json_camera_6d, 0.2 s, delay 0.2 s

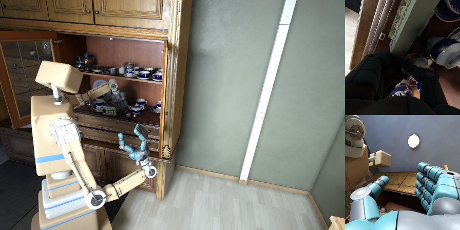R -243 105 1169, -39 -88 -27, 92 -37 -10, 79, tips 0 -54 180, 43 51 183, 14 51 183, -14 51 183, -43 51 183. L -473 -71 1927, 13 72 68, -33 -61 72, 0, tips 0 14 179, 43 -9 182, 14 -9 182, -14 -9 182, -43 -9 182. Camera 1618, 6 -91 -41
{"right": {"position": [-0.243, 0.105, 1.169], "rotation": [0.014, 0.291, -0.957, 0.923, -0.373, -0.100], "gripper": 0.079, "thumb": [0.000, -0.054, 0.180], "index": [0.043, 0.051, 0.183], "middle": [0.014, 0.051, 0.183], "ring": [-0.014, 0.051, 0.183], "little": [-0.043, 0.051, 0.183]}, "left": {"position": [-0.473, -0.071, 1.927], "rotation": [-0.935, 0.319, -0.158, -0.331, -0.613, 0.718], "gripper": 0.000, "thumb": [0.000, 0.014, 0.179], "index": [0.043, -0.009, 0.182], "middle": [0.014, -0.009, 0.182], "ring": [-0.014, -0.009, 0.182], "little": [-0.043, -0.009, 0.182]}}

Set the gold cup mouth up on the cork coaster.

{"right": {"position": [-0.243, 0.105, 1.169], "rotation": [0.014, 0.292, -0.956, 0.923, -0.373, -0.100], "gripper": 0.080, "thumb": [0.000, -0.054, 0.180], "index": [0.043, 0.051, 0.184], "middle": [0.014, 0.052, 0.184], "ring": [-0.014, 0.051, 0.183], "little": [-0.043, 0.051, 0.184]}, "left": {"position": [-0.472, -0.068, 1.929], "rotation": [-0.935, 0.319, -0.157, -0.329, -0.613, 0.718], "gripper": 0.000, "thumb": [0.000, 0.007, 0.176], "index": [0.043, -0.007, 0.182], "middle": [0.014, -0.007, 0.182], "ring": [-0.014, -0.004, 0.180], "little": [-0.043, -0.007, 0.182]}}
